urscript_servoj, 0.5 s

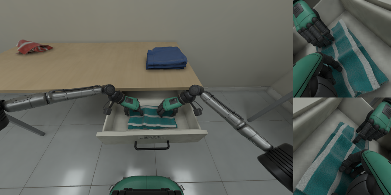R joints 45 39 -41 93 81 -74 -60, 493 -121 689, 0 2 -100, 0 100 2, 48, tips 15 18 124, 21 78 125, 5 84 125, -12 81 122, -28 83 109. L joints 90 43 -102 91 113 -43 -59, 499 74 687, 0 -2 -100, 0 100 -2, 43, tips 15 -9 125, 16 -90 125, 7 -44 74, -10 -40 66, -21 -39 60. Torso joints 160. Base. Head 0 35. Camera 189 0 1197, 66 0 -75, 0 -100 0
servoj([0.7826, 0.6786, -0.7099, 1.6295, 1.4127, -1.2994, -1.0495]) # right
rq_move(128) # right
set_thumb([0.015, 0.018, 0.124]) # right
set_index([0.021, 0.078, 0.125]) # right
set_middle([0.005, 0.084, 0.125]) # right
set_ring([-0.012, 0.081, 0.122]) # right
set_little([-0.028, 0.083, 0.109]) # right
servoj([1.5667, 0.7560, -1.7888, 1.5945, 1.9723, -0.7427, -1.0316]) # left
rq_move(141) # left
set_thumb([0.015, -0.009, 0.125]) # left
set_index([0.016, -0.090, 0.125]) # left
set_middle([0.007, -0.044, 0.074]) # left
set_ring([-0.010, -0.040, 0.066]) # left
set_little([-0.021, -0.039, 0.060]) # left
set_torso([0.160])
set_base([0.000, 0.000, 0.0000])
set_head([0.0001, 0.6121])

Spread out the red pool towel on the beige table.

servoj([0.8356, 0.7107, -0.6712, 1.7108, 1.4514, -1.3792, -0.9647]) # right
rq_move(96) # right
set_thumb([0.015, 0.009, 0.125]) # right
set_index([0.021, 0.085, 0.125]) # right
set_middle([0.004, 0.084, 0.126]) # right
set_ring([-0.012, 0.085, 0.122]) # right
set_little([-0.028, 0.087, 0.109]) # right
servoj([1.6445, 0.8093, -1.7481, 1.6794, 1.9651, -0.8202, -0.9521]) # left
rq_move(149) # left
set_index([0.015, -0.084, 0.126]) # left
set_ring([-0.010, -0.040, 0.067]) # left
set_little([-0.021, -0.039, 0.059]) # left
set_base([0.000, 0.000, 0.0001])
